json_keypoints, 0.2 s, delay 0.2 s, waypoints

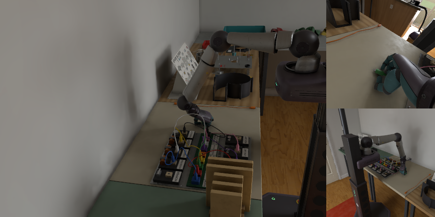R 499 -138 -4, 12 -32 -94, -94 -35 -1, 12, tips 17 27 106, 17 67 108, 6 43 74, -10 41 66, -22 39 60. Base. Camera 279 1360 885, 25 -85 -46, -97 -25 -6
{"arm": {"points": [484.5, -99.6, 109.0, 514.4, -132.1, -3.8, 484.0, -143.3, -3.9], "thumb": [17.3, 27.4, 106.4], "index": [17.3, 66.5, 107.8], "middle": [6.4, 43.2, 74.3], "ring": [-9.8, 40.6, 66.0], "little": [-21.7, 38.8, 59.6]}, "base": [0.0, 0.0, 0.000]}

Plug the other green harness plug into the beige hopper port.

{"arm": {"points": [484.6, -99.1, 108.0, 511.6, -132.6, -4.8, 486.8, -141.8, -5.0], "thumb": [17.3, 31.4, 106.4], "index": [17.8, 61.4, 107.8], "middle": [6.3, 43.3, 74.3], "ring": [-9.8, 40.2, 66.2], "little": [-21.5, 38.8, 59.6]}, "base": [-0.3, 0.1, 0.001]}
